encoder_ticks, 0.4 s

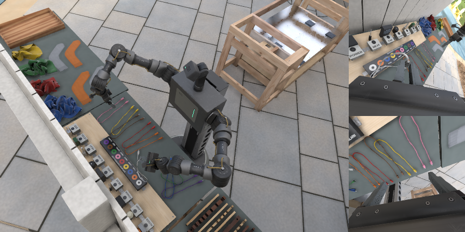R joints 123 42 -138 90 -81 39 -46, 465 -429 245, -34 6 -94, -18 -98 0, 110. L joints 109 44 -107 107 -31 16 -53, 574 114 324, 22 -74 -64, -68 -59 44, 12. Torso joints 775. Base. Camera 923 640 1745, -41 -38 -83, -77 63 9
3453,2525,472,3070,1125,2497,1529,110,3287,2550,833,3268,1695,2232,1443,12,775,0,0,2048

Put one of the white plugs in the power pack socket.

3453,2524,472,3069,1124,2499,1528,110,3230,2463,762,3160,1678,1965,1462,0,774,0,0,2048
